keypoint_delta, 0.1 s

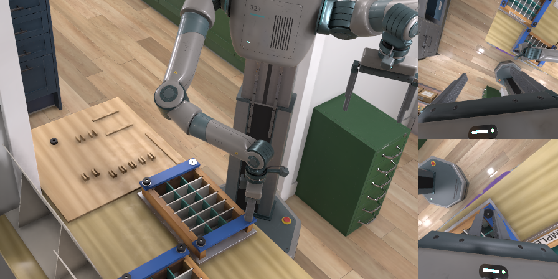R 228 1370 1250, 0 100 0, -13 0 -99, 25. L 488 866 1170, 0 100 0, -96 0 28, 128. Base. Camera 2320, 5 65 76, 100 -7 0

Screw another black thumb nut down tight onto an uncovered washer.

R500500500520500483478500518 L500500500500500500500500500 B500500500
